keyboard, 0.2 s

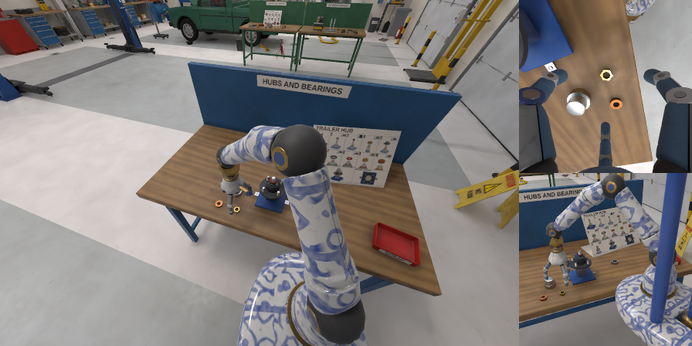R -108 649 431, 0 100 0, -93 0 -38, 121, tips 0 -68 147, 59 34 147, -59 34 147. Base. Camera 759, 0 75 67, 100 0 0

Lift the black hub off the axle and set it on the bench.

> d8 r26 w3 q2 x16 thumb 0 3 1 index -8 -4 1 middle 8 -4 1
